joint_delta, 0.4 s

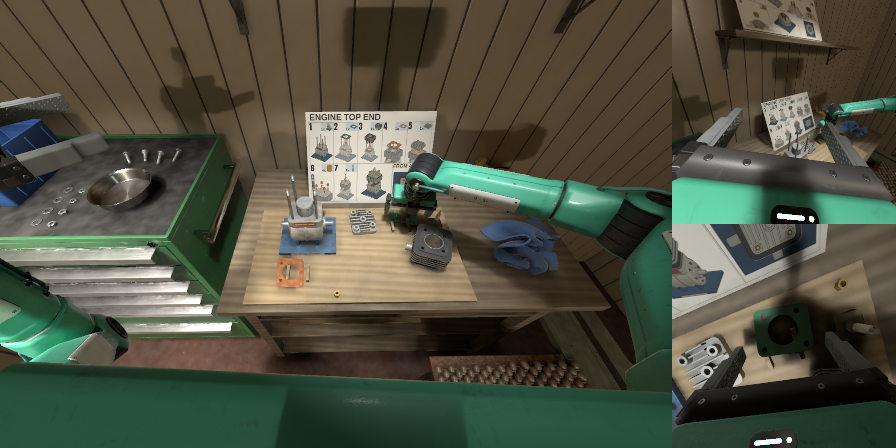R joints 77 38 -93 93 -115 74 68, 658 -195 64, 24 -3 -97, -14 -99 0, 110. L joints 26 34 44 140 -89 91 -4, 416 351 481, 79 -61 -7, -61 -78 -10, 110. Torso joints 654. Base. Head 2 50. Camera 131 4 640, 64 3 -77, 4 -100 0

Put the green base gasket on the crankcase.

R484489491472488475494500
